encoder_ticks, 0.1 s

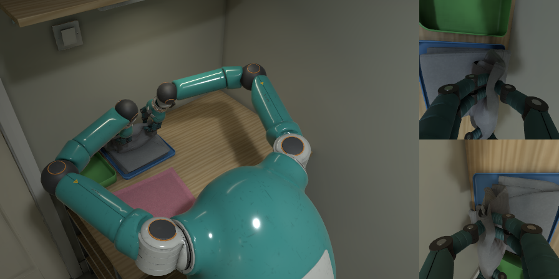R joints 122 56 -89 96 76 -64 -110, 638 -81 931, 50 10 -86, -86 -3 -50, 4, tips 0 -12 144, 12 8 147, -12 10 145. L joints 112 46 -72 93 -114 79 74, 636 40 934, 50 -6 -86, 86 3 50, 3, tips 0 14 146, 12 -6 146, -12 -7 147. Torso joints 394. Base. Camera -295 448 1820, 54 -50 -67, -65 -76 4
3436,2681,1035,3146,2914,1316,798,4,0,-12,144,12,8,147,-12,10,145,3323,2576,1232,3100,755,2951,2888,3,0,14,146,12,-6,146,-12,-7,147,394,0,0,2048

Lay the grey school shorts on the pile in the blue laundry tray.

3432,2685,1032,3166,2899,1317,817,0,0,10,133,12,-11,137,-12,-5,139,3315,2581,1230,3124,742,2949,2907,0,0,-12,132,12,13,136,-12,13,137,394,0,0,2048
